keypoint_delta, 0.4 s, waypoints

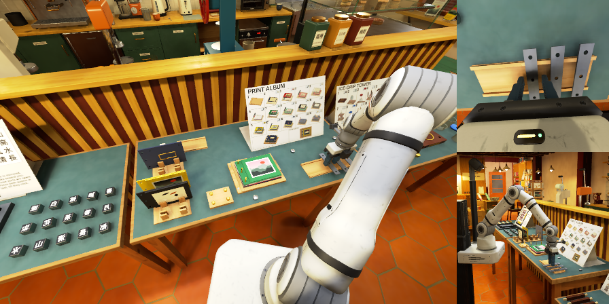R 471 652 504, 0 100 0, 96 0 28, 36. Base. Head 9 49. Camera 667, 0 75 66, 100 0 0

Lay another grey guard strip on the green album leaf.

R500500500534500510465499490
